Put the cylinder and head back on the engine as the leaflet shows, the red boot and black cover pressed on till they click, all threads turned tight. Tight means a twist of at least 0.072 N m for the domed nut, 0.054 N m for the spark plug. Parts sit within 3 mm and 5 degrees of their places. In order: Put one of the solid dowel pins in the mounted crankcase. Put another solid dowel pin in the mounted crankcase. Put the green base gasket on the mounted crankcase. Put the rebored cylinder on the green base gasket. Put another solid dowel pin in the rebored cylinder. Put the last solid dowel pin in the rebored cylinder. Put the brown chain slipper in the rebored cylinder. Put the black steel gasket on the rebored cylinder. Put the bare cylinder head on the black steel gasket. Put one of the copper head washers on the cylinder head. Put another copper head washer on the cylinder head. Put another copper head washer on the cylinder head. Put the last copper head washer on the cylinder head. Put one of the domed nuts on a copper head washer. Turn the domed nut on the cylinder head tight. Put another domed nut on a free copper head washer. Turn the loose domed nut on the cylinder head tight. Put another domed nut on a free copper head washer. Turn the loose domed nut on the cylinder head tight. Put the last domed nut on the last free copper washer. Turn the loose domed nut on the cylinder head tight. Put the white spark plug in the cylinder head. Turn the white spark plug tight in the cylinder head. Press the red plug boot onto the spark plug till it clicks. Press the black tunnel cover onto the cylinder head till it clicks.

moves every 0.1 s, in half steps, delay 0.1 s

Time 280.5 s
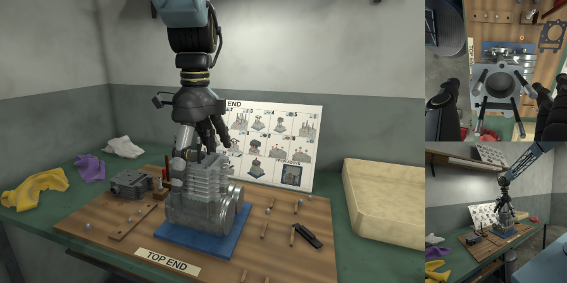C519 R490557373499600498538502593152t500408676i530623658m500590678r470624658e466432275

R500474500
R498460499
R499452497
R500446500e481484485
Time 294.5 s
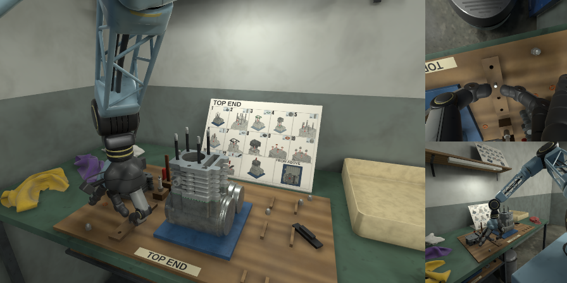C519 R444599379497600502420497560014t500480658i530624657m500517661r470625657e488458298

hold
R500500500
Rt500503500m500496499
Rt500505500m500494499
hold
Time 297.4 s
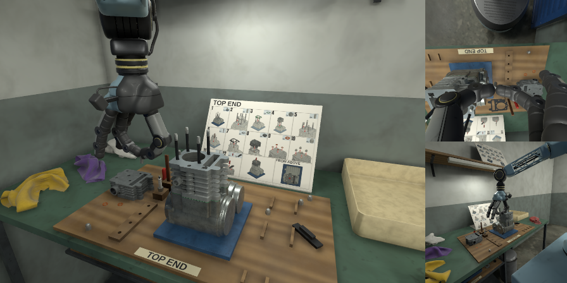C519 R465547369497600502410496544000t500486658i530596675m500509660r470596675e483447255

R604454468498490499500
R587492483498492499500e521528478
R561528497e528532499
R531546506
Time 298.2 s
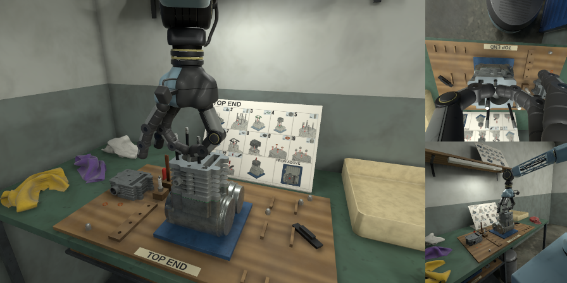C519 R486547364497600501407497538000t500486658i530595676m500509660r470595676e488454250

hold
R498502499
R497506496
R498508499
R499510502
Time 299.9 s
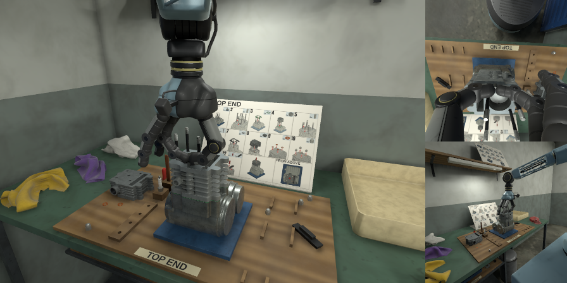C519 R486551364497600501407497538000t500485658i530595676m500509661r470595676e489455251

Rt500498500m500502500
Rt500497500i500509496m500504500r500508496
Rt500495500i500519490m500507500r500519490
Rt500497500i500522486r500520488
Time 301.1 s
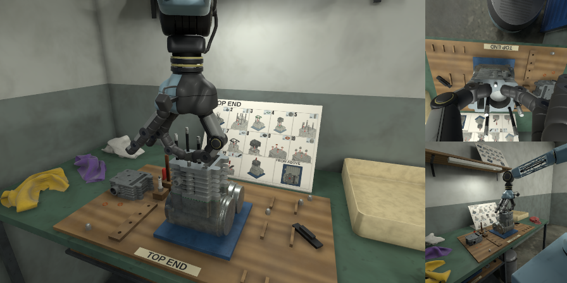C519 R486547364497600501406497535017t500479658i530622659m500519661r470622659e488454249

R483414489502454501500
R476416507499438502500
R467444544499430502500e512500550
R462490582497432501500e492472594
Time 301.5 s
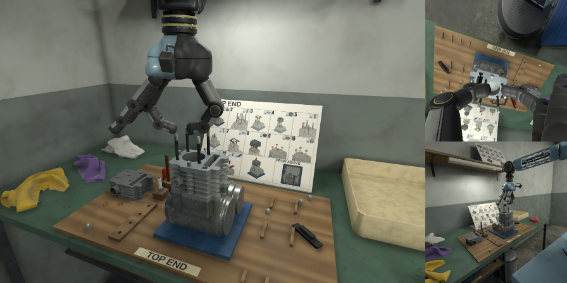C519 R482530363496600501400496500018t500478658i530622659m500520661r470625657e489455249

R459524605497438501500e473454620
R461536609497444501500e487480623
R466536604502448501500
R467540603502450501500
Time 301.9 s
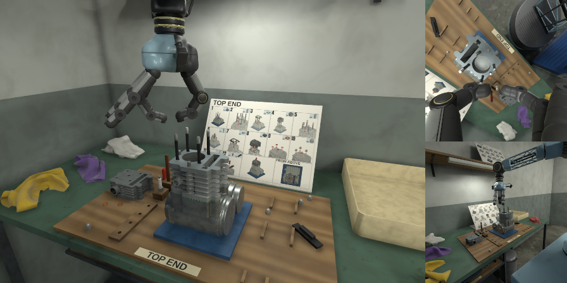C519 R474534384495600497409494459018t500478658i530622659m500520661r470625657e488452274

R463540605502448501500
R458542609500446500500
R461544613500444500500e515566627
R461548613500442500500e508570627
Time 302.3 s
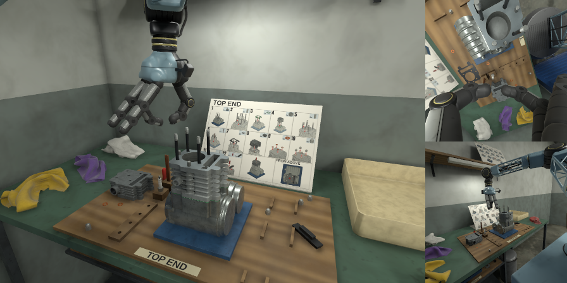C519 R467542405495600495431493428018t500478658i530622659m500520661r470625657e492464299

R462558611500442500500e499572623
R473572583503454499500e499566593
R492592536503474499500e513556543
R507592499e521544507
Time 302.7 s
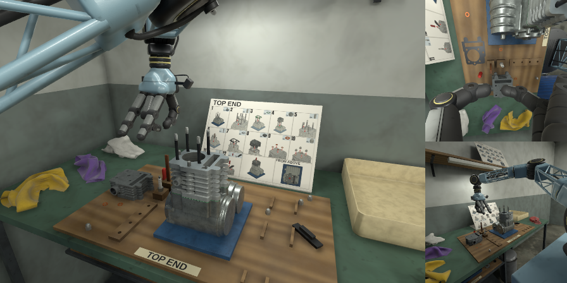C519 R460555424497600493461492408018t500478658i530622659m500520661r470625657e492477318

R509574487e521532495
R504546493
R502520496
hold
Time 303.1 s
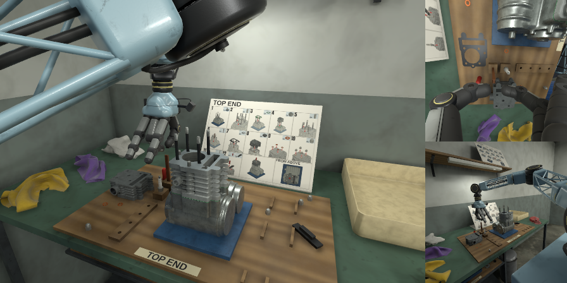C519 R461569423497600493462493408018t500478658i530622659m500520661r470625657e495482317

hold
hold
hold
R502512501498498499500
R502524501
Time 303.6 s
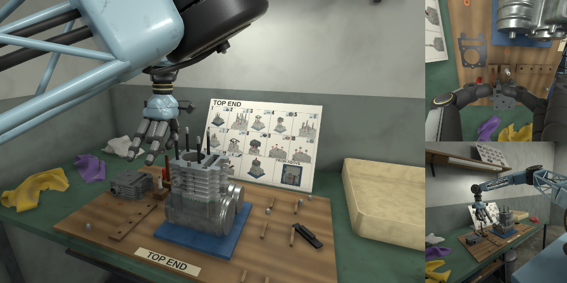C519 R462569423497600493463493408018t500478658i530622659m500520661r470625657e495482318

R501530503
R500526500
R500526500
R500524500
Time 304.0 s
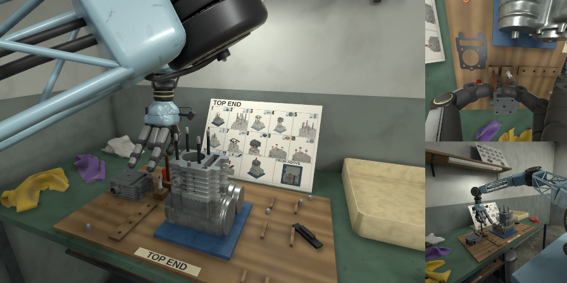C519 R462575423498600493463493407018t500478658i530622659m500520661r470625657e496484319

R500516500
hold
hold
Rt500502500i500502498m500498500
Rt500506500m500494500
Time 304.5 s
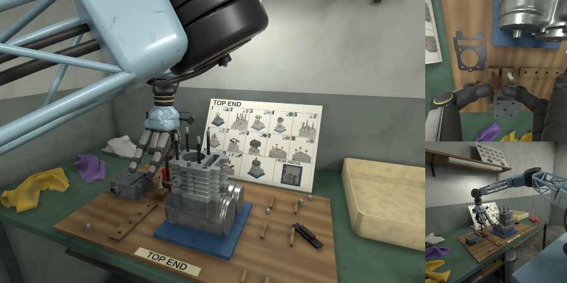C519 R462577423498600493463493407018t500478658i530622659m500520661r470625657e496485319

hold
Ri500503497m500494500
Rt500504500m500494500
Rt500503500m500494500
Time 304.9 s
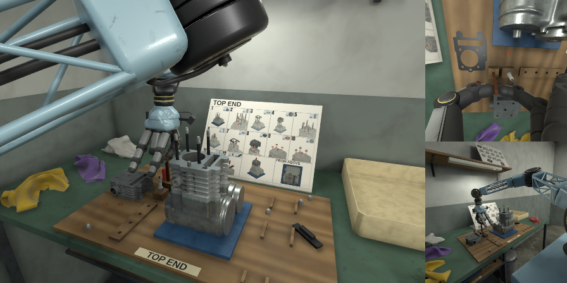C519 R462577423498600493463493407005t500484658i530621660m500513661r470625657e496485319

Rt500499499m500499499
Rt500503497i500502498m500493495r500498501
Rt500507494i500498501m500486490r500495505
Rt500511493i500495504m500482488r500493506
Ri500493505m500484490r500492506
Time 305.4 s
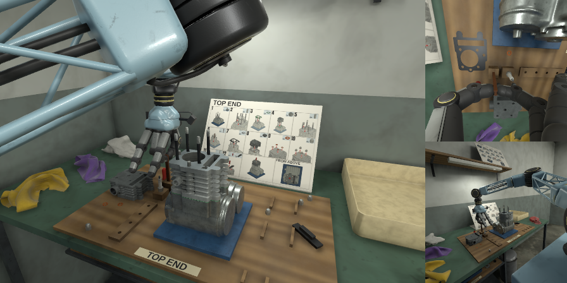C519 R462577423498600493463493407002t500485657i530617663m500510659r470621660e496485319

Ri500495504m500484491r500492506
Ri500497502r500492506
Rt500510495i500499500r500492505
Rr500492505
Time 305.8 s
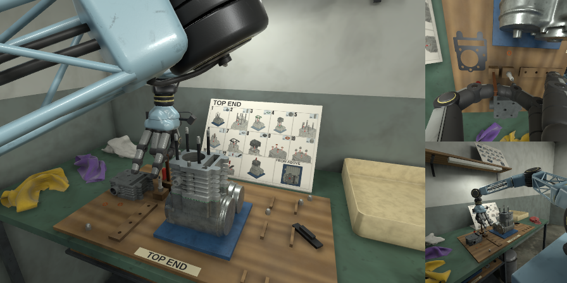C519 R462577423498600493463493407001t500485657i530608670m500510659r470612667e496485319

R500496500i500501499r500492505e504506497
R500478500r500492505
R500456500
R498436499
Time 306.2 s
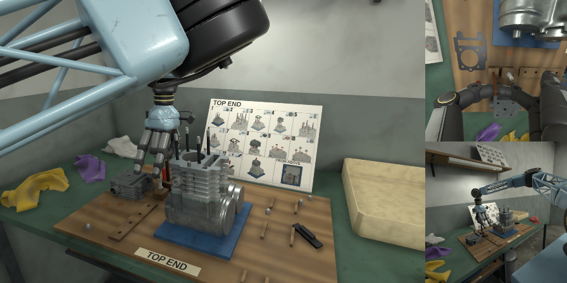C519 R462574423497600493463493407001t500485657i530603674m500510659r470602673e496484318

R498426499e488468489
R500402500e484460487
R499378497e480450482
R502362492e477442480
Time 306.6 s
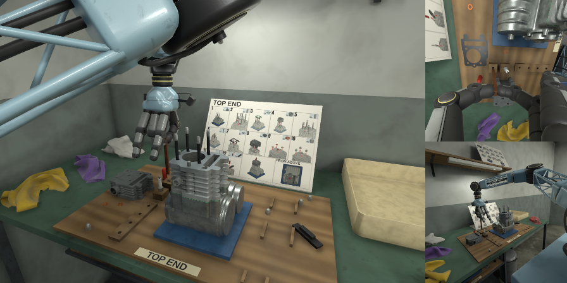C519 R462557423498600493463493407001t500485657i530603674m500510659r470600675e492475316

R508362481e476442473
R522370460e483444452
R534380434e493448430
R544400410
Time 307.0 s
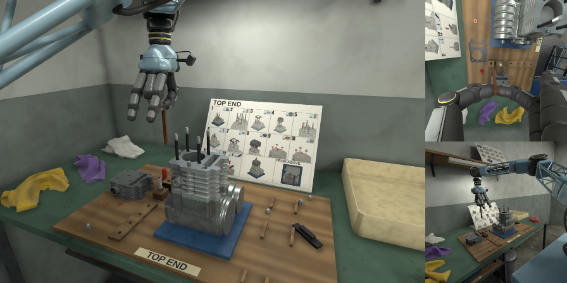C519 R465530418498600494463493407001t500485657i530603674m500510659r470599675e489464306

R552416396
R557428387
R561430385e503472386
R561432385e501480389
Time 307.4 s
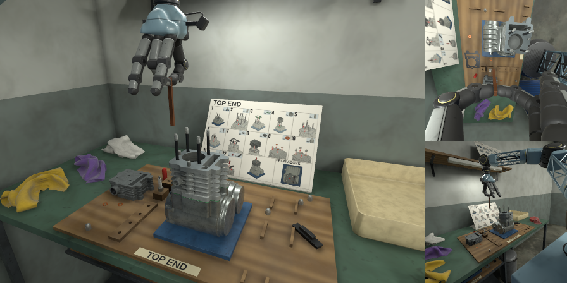C519 R475512397498600494463493407001t500485657i530603674m500510659r470599675e489455284

R558432386e497484393
R559434384
R558446386
R552500401
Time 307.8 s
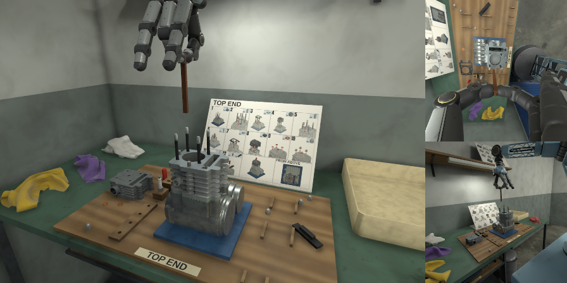C519 R487499374498600494463494407001t500485657i530603674m500510659r470599675e488452262

R541560425
R526604457e528544449
R511614483e532546474
R500596500
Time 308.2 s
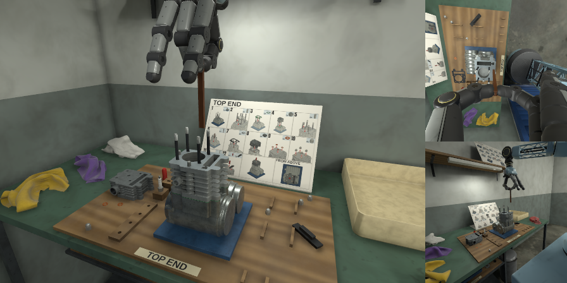C519 R494511361498600493463493407001t500485657i530603674m500510659r470599675e493459251

R499570502
R498536499
hold
hold
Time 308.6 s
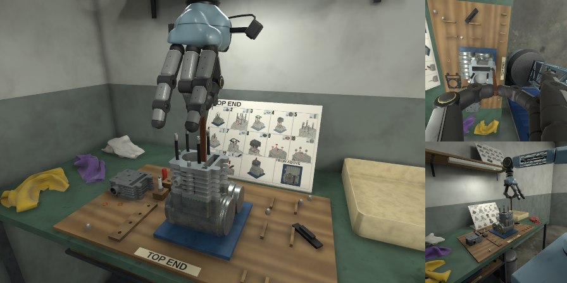C519 R494523361498600493463492407001t500485657i530603674m500510659r470599675e495462250

hold
hold
R504502502502498501500
R506506501
R506514501
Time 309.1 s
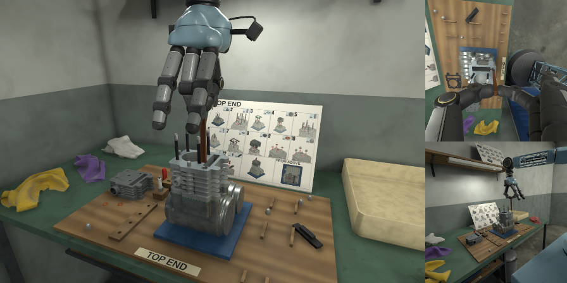C519 R495524361497600494464493407001t500485657i530603674m500510659r470599675e495463250

R502518501
R499520502
R500518500
R500510500502500501500
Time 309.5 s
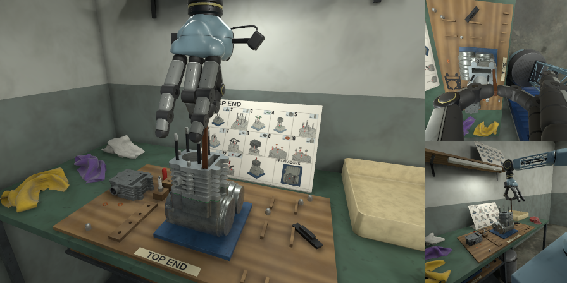C519 R495527361497600494464493407001t500485656i530603674m500510659r470599675e496464250

hold
R501508498500500500500
hold
R500506500
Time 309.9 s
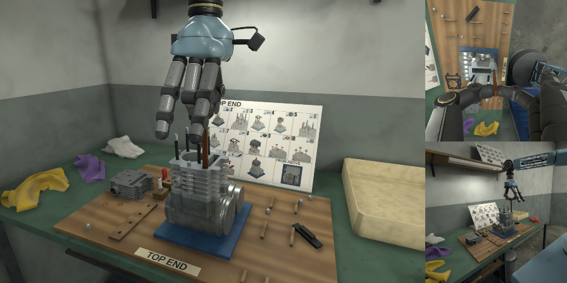C519 R495527361497600494464494407001t500485656i530603674m500510659r470599675e496464249

R500496500
R500486500
R500476500
R500472500
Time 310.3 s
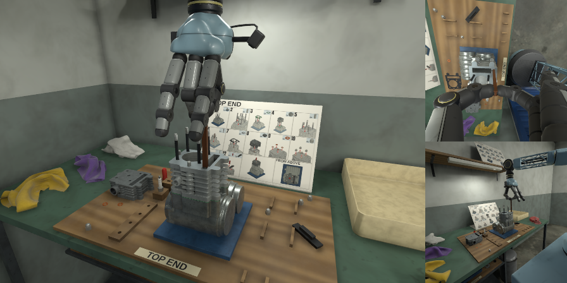C519 R495525361497600494464493407001t500485657i530603674m500510659r470599675e495463250

R500484500
R500498500
hold
R500502500
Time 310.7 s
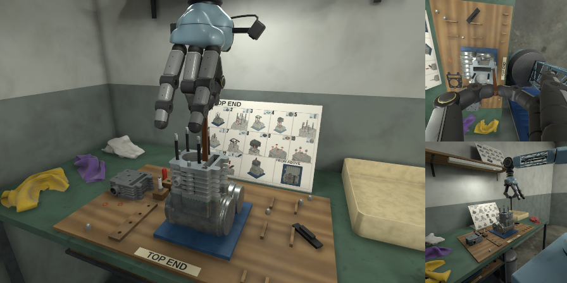C519 R495523361497600494464493407001t500485657i530603674m500510659r470599675e495463250

hold
hold
R498504499
R498508499
R498514499e507512499
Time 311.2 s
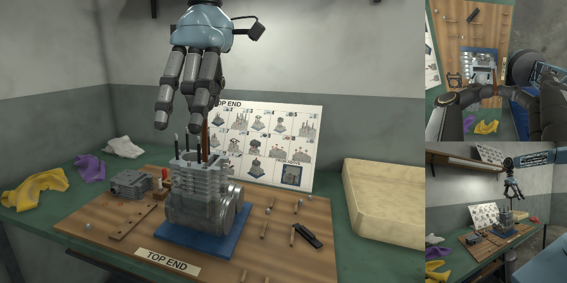C519 R495524361497600494464493407001t500485657i530603674m500510659r470599675e495463249

R500518500
R500520500
R500518500
R498512499
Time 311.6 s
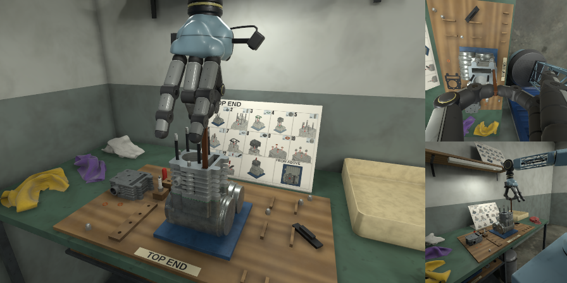C519 R495527361497600494464494407001t500485656i530603674m500510659r470599675e496465249

R500510500
hold
hold
R501498498
R501486498
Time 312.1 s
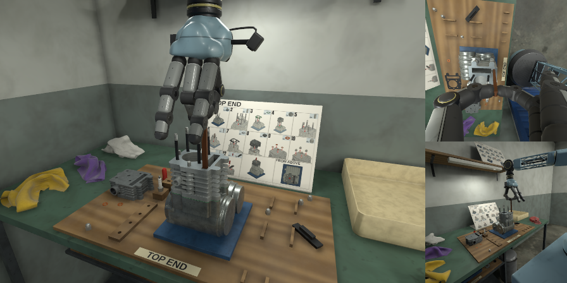C519 R495527361497600494464494407001t500485656i530603674m500510659r470599675e496465249

R500476500
R498472499
hold
R500500500
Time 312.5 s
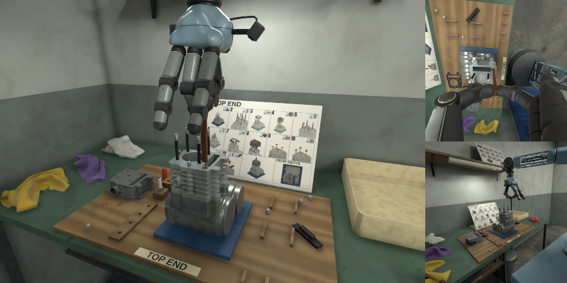C519 R495523361497600494464494407001t500485657i530603674m500510659r470599675e495463249

hold
hold
hold
R500502500
R500506500500498500500
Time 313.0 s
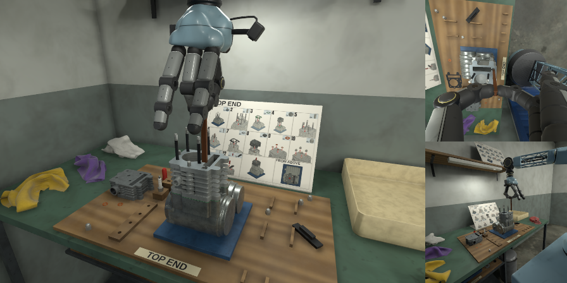C519 R495523361497600494464493407001t500485657i530603674m500510659r470599675e495463249

R500512500
R500518500
R500520500
R500518500
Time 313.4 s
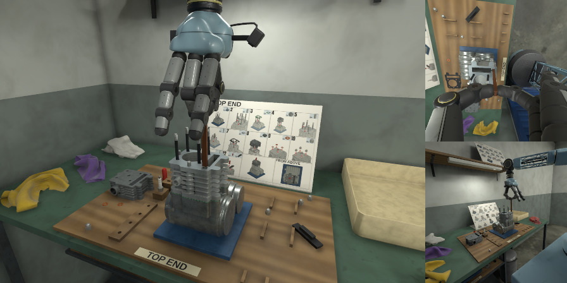C519 R495527361497600494465493407001t500485657i530603674m500510659r470599675e496464249

R500510500
R500504500
hold
hold
R500528500
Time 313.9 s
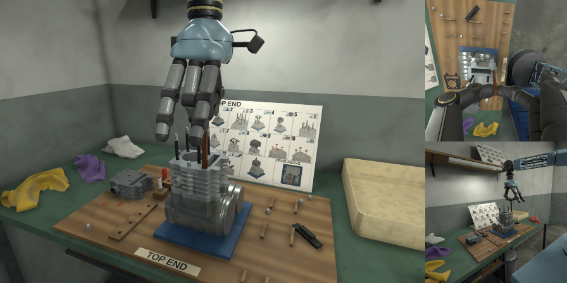C519 R495528361497600494465493407001t500485657i530603674m500510659r470599675e496465249

R500556500e517526498
R500572500e522534498
R502568501
R500568500
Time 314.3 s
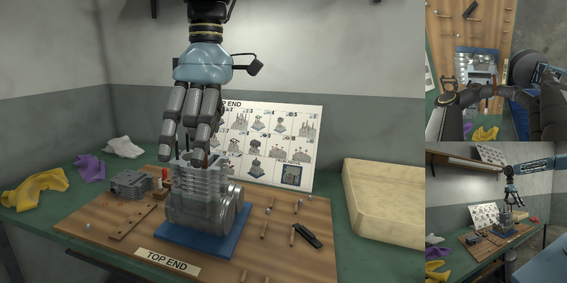C519 R495541361497600494465493407001t500485657i530602674m500510659r470599675e500470249

R500566500
R500550500
R500530500
R503520499
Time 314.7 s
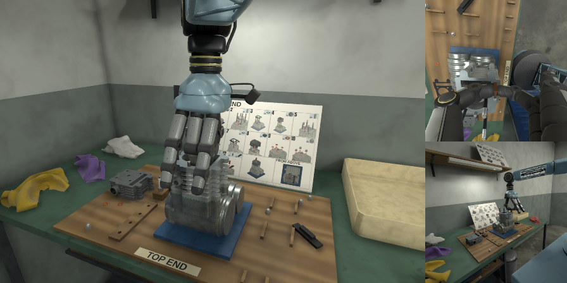C519 R494551361497600494465493407001t500485657i530602674m500510659r470599675e502474250

R503516499e507514499
R503510499
hold
hold
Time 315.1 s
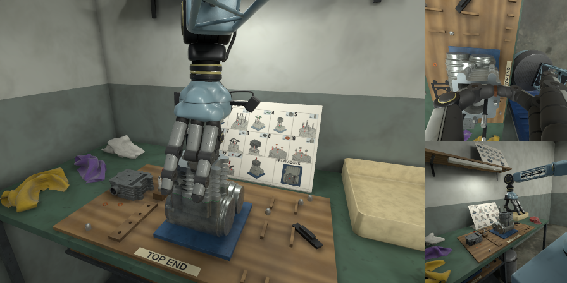C519 R494553361497600494465494407001t500485657i530602674m500510659r470599675e503475250

hold
Rt500505497i500503498m500491496
Rt500500501i500501500m500499500
Rt500499500m500501500
hold
Rt500499499m500500499
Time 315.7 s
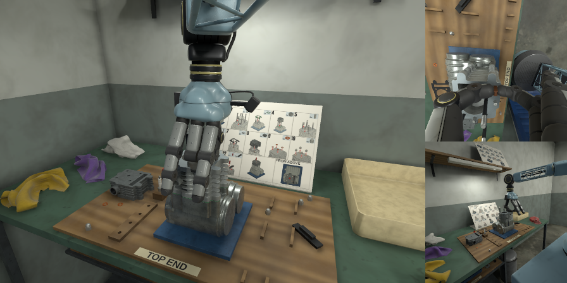C519 R495553361497600494465494407004t500484657i530602674m500512660r470599675e503475250

Rt500498500m500501500r500502499
R500498500t500495500i500503498m500505500r500505497
Rt500495500
Ri500504498r500504497
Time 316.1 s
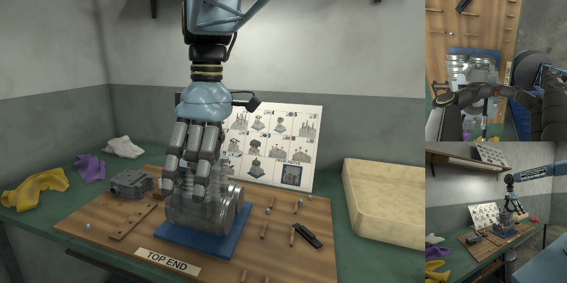C519 R495553361497600494465494407010t500481657i530604673m500514660r470602673e503475250

Rt500499501i500511492m500502500r500512492
Rt500501501i500513491r500515489
Ri500514489r500515489
R500490500500504500500t500497501i500510492m500504501r500511492
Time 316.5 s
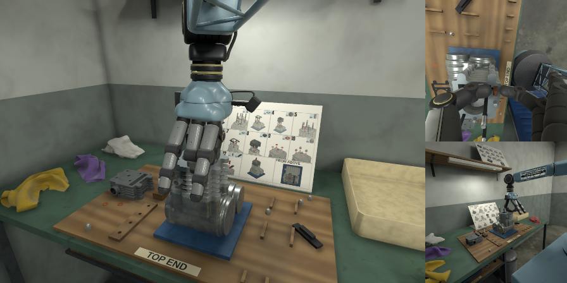C519 R495553361497600494465494407014t500479657i530616665m500517660r470615665e503475250

R500472500500512500500t500492501i500507494m500508500r500507495
R498454499500528500500t500490500m500510500r500504497
R498448499500550500500t500489500m500511500
R500446500503570499500i500501499e463444489
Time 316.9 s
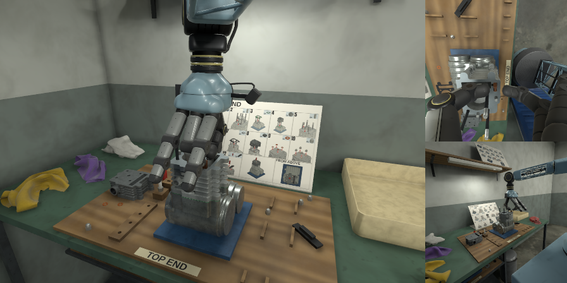C519 R495547361496600495452494412029t500473658i530624658m500525660r470624657e499469249

R501442498503582499500e457438488
R499442502503586499500e449432493
R498446508501586498500e446428503
R498458517501586498500
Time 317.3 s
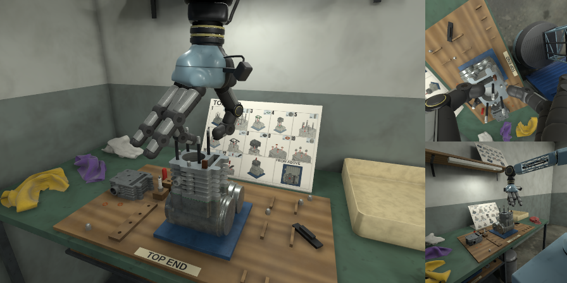C519 R495535361496600499412495453041t500467658i530624657m500531660r470625657e489455247

R499468522500586500500
R496478532500584500500
R496488541501584498500
R494500549501586498500e457454554
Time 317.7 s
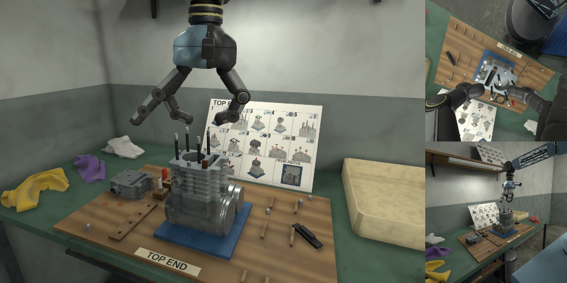C519 R494529366496600501401496512042t500466658i530624657m500531660r470625657e478442254

R494508556501586498500e464462562
R495512559499586497500e466468570
R494514561498586499500
R494514561500586500500
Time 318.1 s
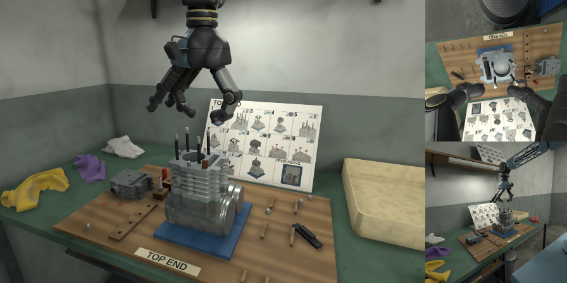C519 R493531378499600501427498568042t500466658i530624657m500531660r470625657e471435269

R494514561500584500500
R494514561499584497500e475490571
R492514561499586497500e482496570
R494516561498586499500
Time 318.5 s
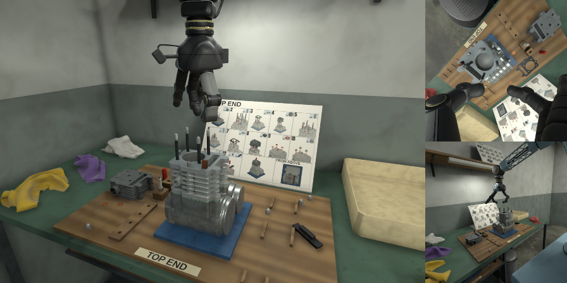C519 R492534390500600500479500598042t500466658i530624657m500531660r470625657e466433284

R495514559500586500500
R494514561500586500500
R494512561500586500500e490510565
R494514561499586502500e493516562
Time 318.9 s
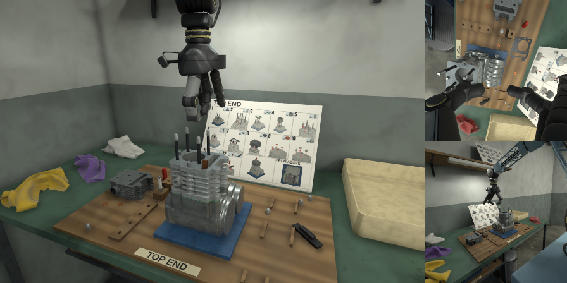C519 R491537402500600499540501592042t500466658i530624657m500531660r470625657e463434298

R495516559499586502500e492516561
R494516561500586500500e488516560
R494514561500584500500
R494516561502584501500
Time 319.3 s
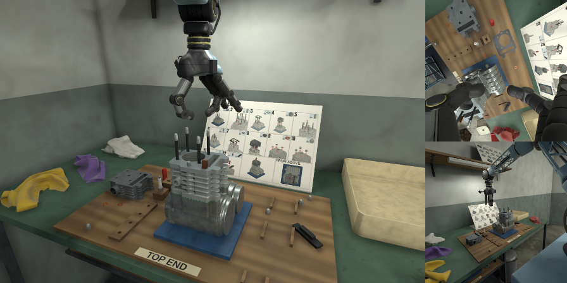C519 R490540415498600498585502552042t500466658i530624657m500531660r470625657e461438311

R495518559501586503500
R495536559501586503500e493524555
R496566557502582501500e499534556
R496600548502566501500e506540556
